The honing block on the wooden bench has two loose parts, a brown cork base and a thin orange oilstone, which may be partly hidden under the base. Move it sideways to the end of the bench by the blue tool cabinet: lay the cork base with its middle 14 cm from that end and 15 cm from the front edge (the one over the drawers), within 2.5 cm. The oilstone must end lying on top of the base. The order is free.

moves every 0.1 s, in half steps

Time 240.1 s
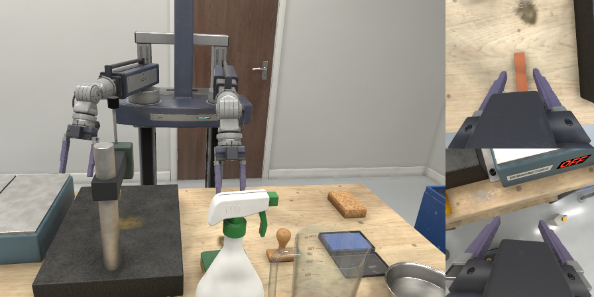C521 R394621484491591459402500521080e405564534 L510621452506590458401500487054e507564504

R501534502e501536502 L500534500e498536501
hold
hold
R500496500
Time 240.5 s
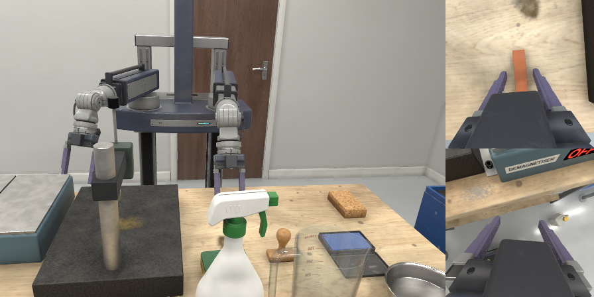C521 R394625484491591459402500521080e405569535 L510625452506590457401500487054e506569504

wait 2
L501500502500500500460
L501500502500500500460
L500498500500500500460
L500498500
hold
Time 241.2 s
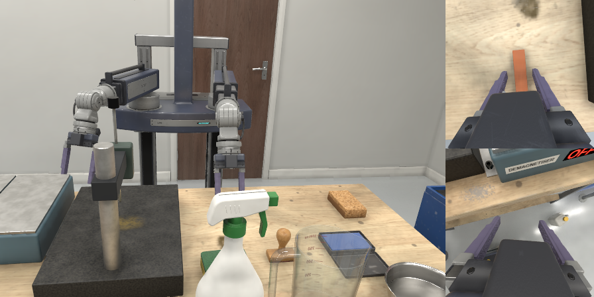C521 R394625484491591459402500521080e405568534 L510625452506590458401500487047e506568504

L501498502500500500460
L501498502500500500462
hold
hold
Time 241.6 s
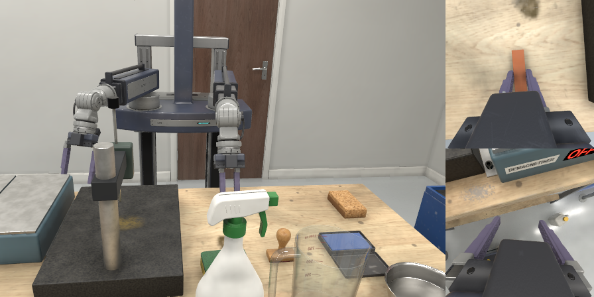C521 R394625484491591459402500521080e405568534 L510625452506590458401500487024e506568504

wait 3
R500496500 L500496500
R500486500e501488502 L500486500e499488498
R500468500e501470502 L500468500e499470498
R501450502e502456503 L500452500e498456501
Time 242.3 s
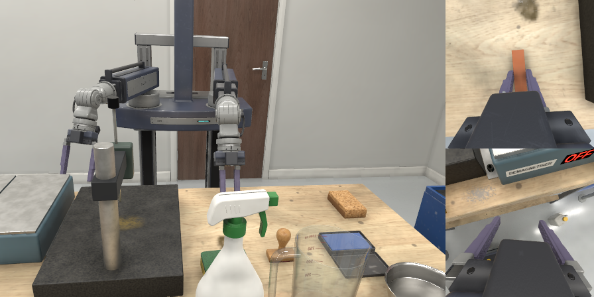C521 R394622484491591459402500521080e405566534 L510622452506590458401500487024e506566504

R501442502e502448503 L500442500e500448503
R501446502e501448502 L501446502e500448500
R500458500e502460499 L501458502e500460500
hold
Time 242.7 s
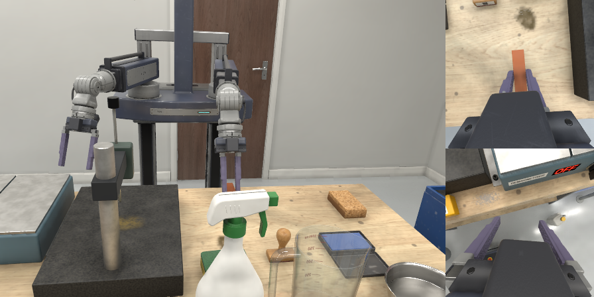C521 R394613484491591459402500521080e405557534 L510613452506590458401500487024e506557504

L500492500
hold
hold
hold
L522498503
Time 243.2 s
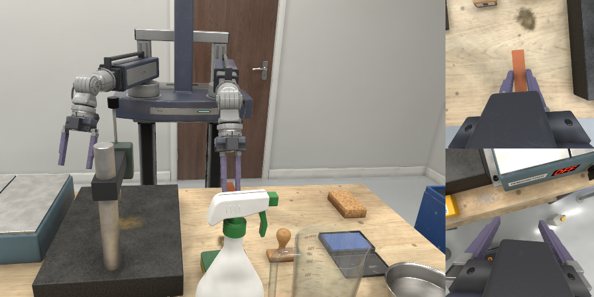C521 R394613484491591459402500521080e405556534 L510613452506590458401500487024e506556504

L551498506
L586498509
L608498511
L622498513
